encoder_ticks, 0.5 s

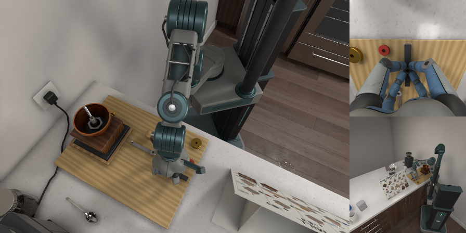R joints -38 -28 13 112 0 55 62, 331 424 942, 0 0 -100, 100 8 0, 16, tips 0 -18 157, 17 0 158, 0 18 157, -19 0 157. Torso joints 581. Base. Camera 377 648 1699, -13 -49 -87, -97 24 1
1614,1725,2201,3318,2049,2673,2754,16,0,-18,157,17,0,158,0,18,157,-19,0,157,581,0,0,2048

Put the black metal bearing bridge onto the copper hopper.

1644,1746,2123,3242,2049,2827,2704,1,0,-6,151,-2,0,147,0,0,148,0,0,147,581,0,0,2048
